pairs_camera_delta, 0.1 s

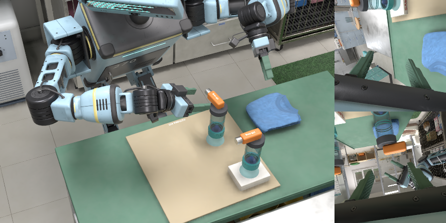R 100 -39 1687, 78 -5 62, -52 -61 60, 70. L 331 -117 1763, 26 97 -2, 9 0 100, 68. Base. Camera 1446, 1 -69 -73

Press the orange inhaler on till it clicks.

R: position x=-7 y=+3 z=-3 rotation rx=+0.0 ry=-0.3 rz=-0.1 | L: position x=+0 y=+0 z=+0 | base forward=+0 left=+0 turn_left=+0.0
